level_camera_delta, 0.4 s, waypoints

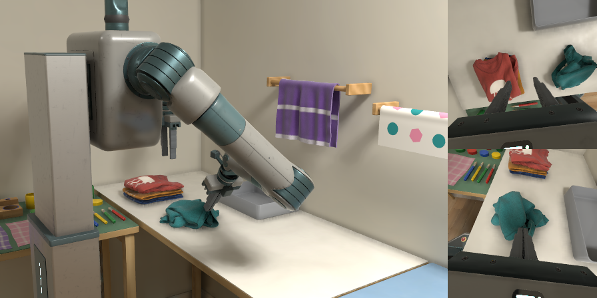R -51 555 1692, -35 77 53, 83 0 55, 2. L -220 429 1976, 1 100 0, 55 -1 -84, 60. Base. Camera 631, 0 20 98, 100 -1 0

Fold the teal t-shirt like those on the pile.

R506464492500500500499 B500500500
